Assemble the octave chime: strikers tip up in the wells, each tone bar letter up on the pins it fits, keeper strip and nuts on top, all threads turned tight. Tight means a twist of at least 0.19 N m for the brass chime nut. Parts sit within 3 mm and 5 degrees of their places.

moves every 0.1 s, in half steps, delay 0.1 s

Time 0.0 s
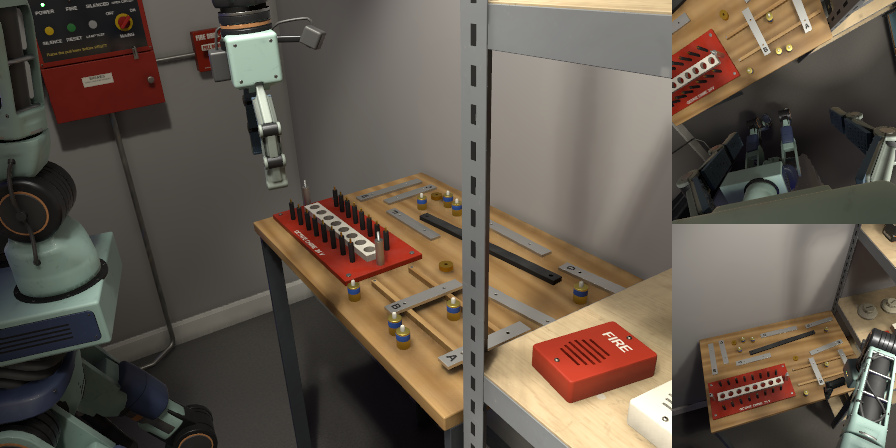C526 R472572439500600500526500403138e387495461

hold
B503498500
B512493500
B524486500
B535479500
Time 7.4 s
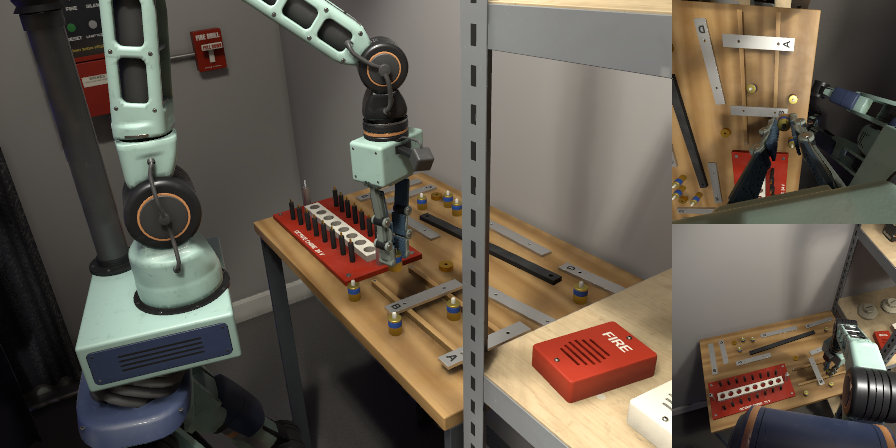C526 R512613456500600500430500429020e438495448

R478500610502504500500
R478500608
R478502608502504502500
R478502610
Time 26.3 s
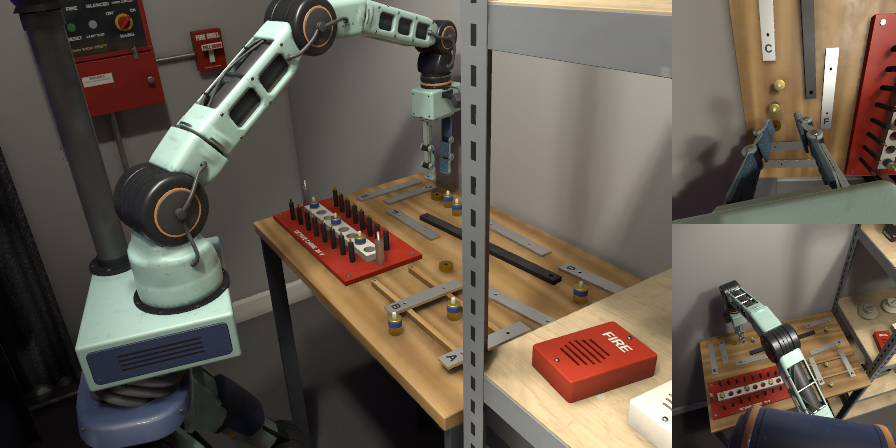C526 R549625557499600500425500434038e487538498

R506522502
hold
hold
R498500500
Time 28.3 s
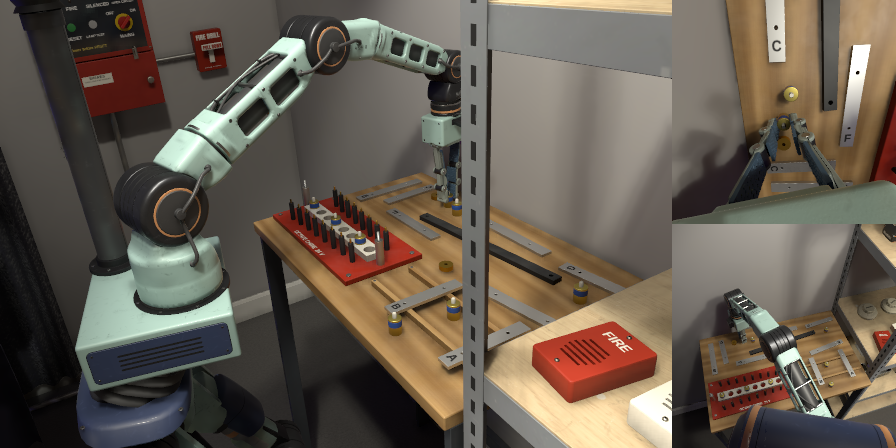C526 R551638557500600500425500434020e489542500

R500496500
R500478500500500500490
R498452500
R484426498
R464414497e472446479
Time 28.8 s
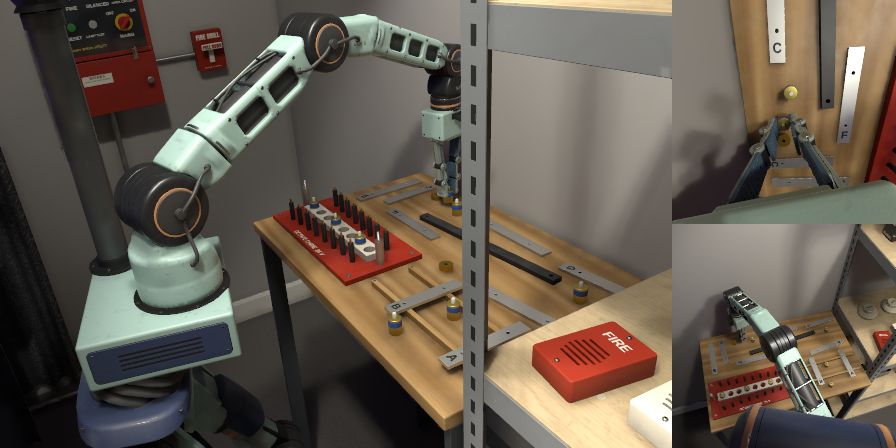C526 R550631557500600501425500434020e487538498

R432430495
R408456492
R394480490
R392492490
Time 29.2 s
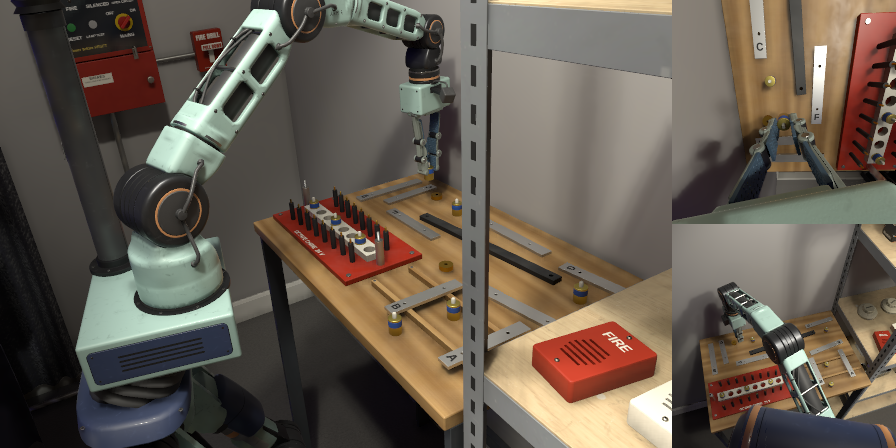C526 R537619556501600501425501434020e478525494

R390498490
R392500490
R392500490
R394500490
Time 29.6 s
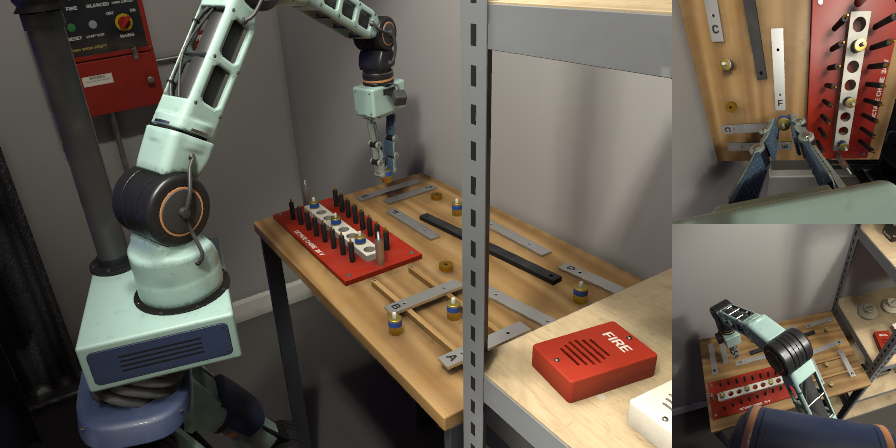C526 R511618553501600501425501434020e462511487

R390504490
R392510490
R404526492
R422544492500498502500
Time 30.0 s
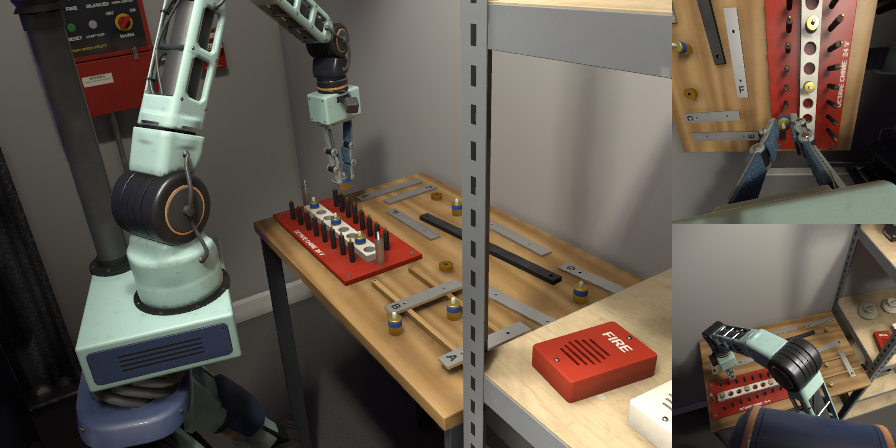C526 R488620551501600501425501434020e451505483

R454550495
R484540498
R496524500
hold
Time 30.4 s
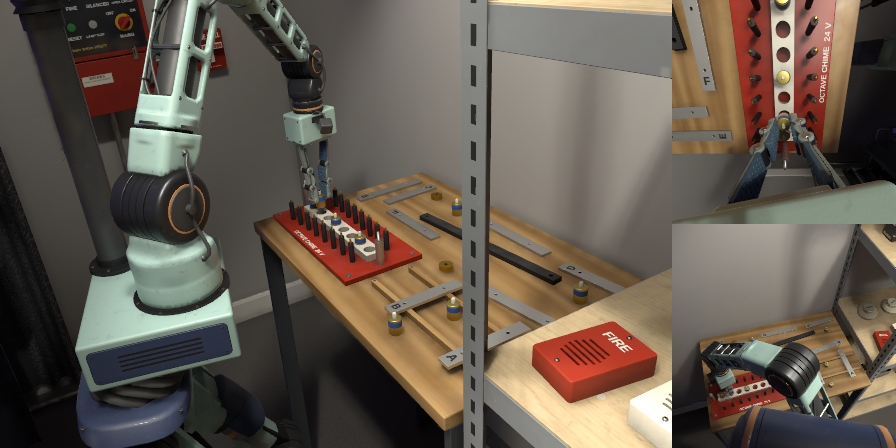C526 R479629550500600500425500434020e451506486

hold
hold
R502504500
R500506500
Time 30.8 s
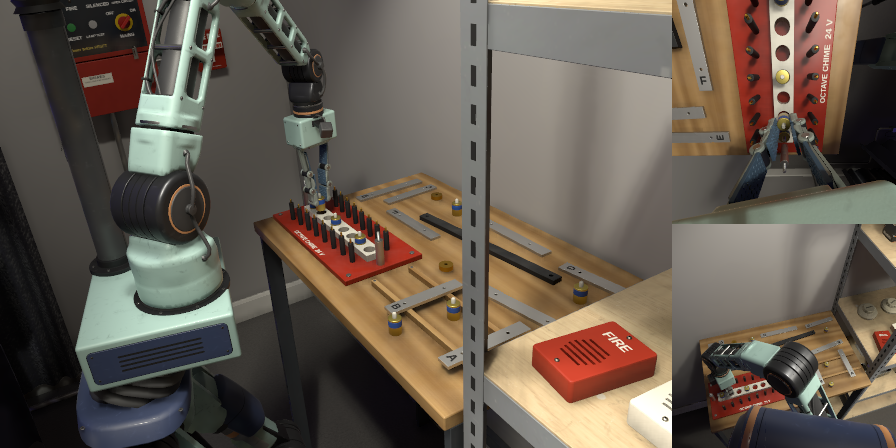C526 R479630550500600501425500434020e451506486

R500508500
R500508500
R500512500
R500514500
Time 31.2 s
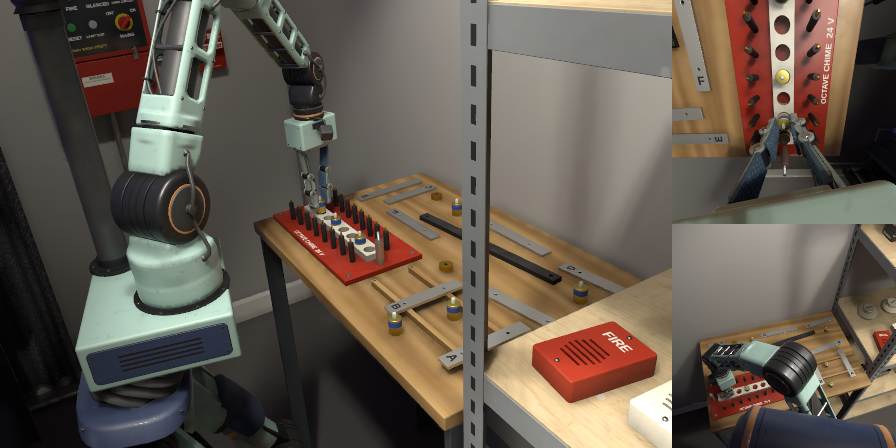C526 R479631550500600500425500434020e451507486

hold
R500502500
hold
hold
R500508500
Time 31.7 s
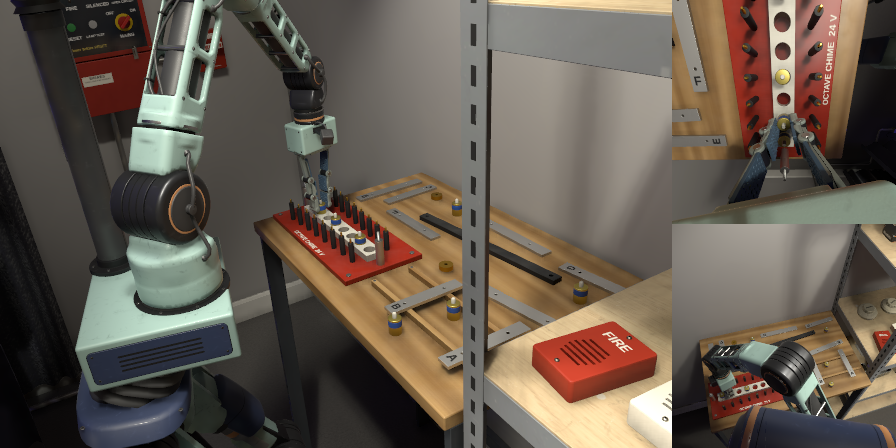C526 R479633550500600501425500434020e452507487

R500514500498500500510
R500512500
hold
hold
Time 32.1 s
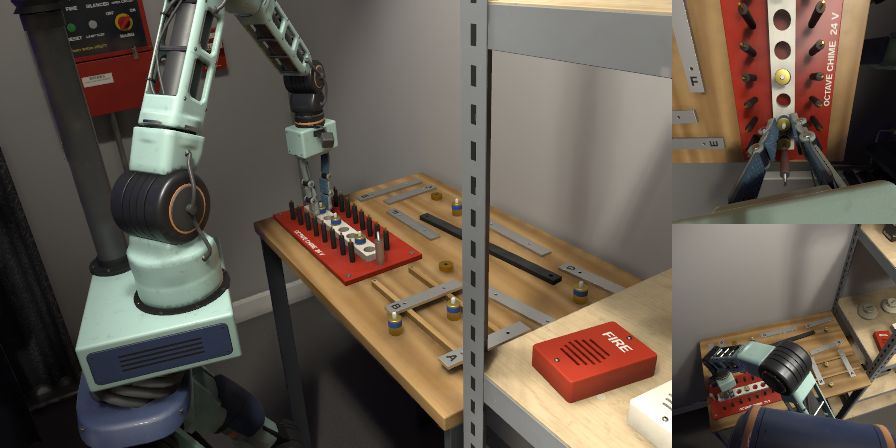C526 R479635550500600499425500434030e452508489

R500496500
R500478500
R504456500
R526440499
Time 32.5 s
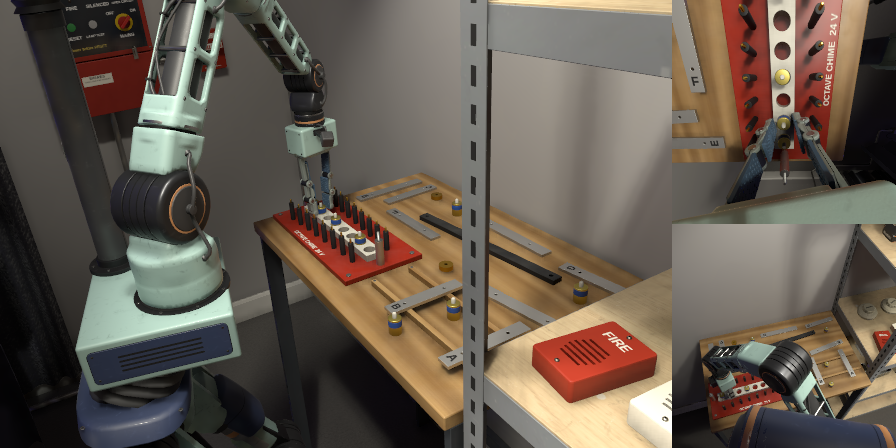C526 R479634550500600500425500434030e452507488

R552438495
R580460494
R598486492500500500507
R606500492
